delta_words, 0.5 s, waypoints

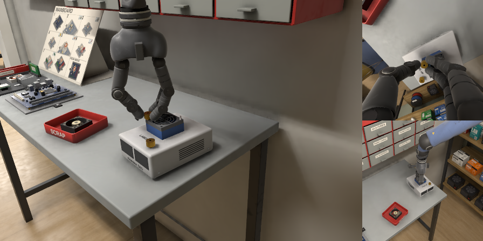R -90 266 619, 0 100 1, 99 0 15, 10, tips 0 -16 177, 15 16 179, -15 17 179. Base. Camera 1140, -2 43 90, 100 5 0

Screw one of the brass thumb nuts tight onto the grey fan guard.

R down 1 tipaway 0 close 10t500511495i500487496m500486496 B500500500
